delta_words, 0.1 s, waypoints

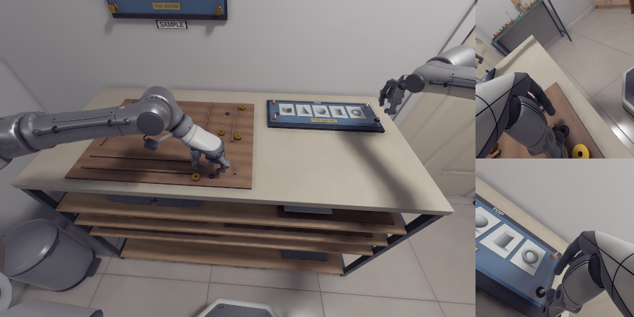R 527 435 630, 0 100 0, 8 0 100, 14, tips 16 29 122, 18 72 124, 7 47 80, -11 44 71. L -81 480 379, 0 100 0, -99 0 13, 17, tips 16 -28 122, 17 -74 124, 7 -47 80, -11 -43 71. Base. Camera 520, 0 75 67, 100 0 0

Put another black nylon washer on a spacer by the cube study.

R tipright 1t500501500i500499500m500500500r500500499 L left 1 down 23 away 1 close 2t500498500i500502500m500500500r500500500 B500501500
